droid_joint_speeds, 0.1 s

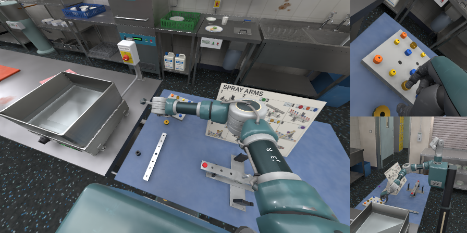R joints 77 -4 -104 80 -141 79 -82, 537 193 73, 3 -2 -100, 100 -4 3, 17, tips 15 24 124, 15 69 125, 6 44 74, -10 40 66, -22 39 60. Torso joints 794. Base. Head 18 54. Camera 125 20 646, 56 18 -81, 30 -95 0

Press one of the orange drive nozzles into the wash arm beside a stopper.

[-0.31, -0.31, 0.39, -0.92, -0.19, -0.70, -1.11, 0.83, 0.000, 0.000, 0.000, 0.000, 0.000, 0.000, 0.000, 0.000, 0.000, 0.000, 0.000, 0.000, 0.000, 0.000, 0.000, 0.008, 0.000, 0.000, 0.00, 0.00, 0.00]
